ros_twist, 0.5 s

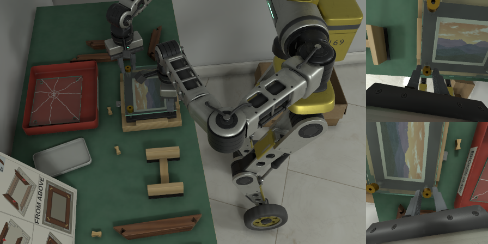R 550 -35 934, 0 0 -100, 92 38 0, 28. L 413 132 934, 0 0 -100, -9 -100 0, 28. Base. Camera 424 892 1834, -4 -61 -80, -100 6 0

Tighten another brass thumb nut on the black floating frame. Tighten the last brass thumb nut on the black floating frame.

right_twist: {linear: {x: 0.000, y: 0.000, z: 0.000}, angular: {x: 0.00, y: 0.00, z: 2.23}}
right_gripper: {position: 0.028}
left_twist: {linear: {x: 0.000, y: 0.000, z: 0.000}, angular: {x: 0.00, y: 0.00, z: 2.22}}
left_gripper: {position: 0.029}
cmd_vel: {linear: {x: 0.000, y: 0.000}, angular: {z: 0.000}}
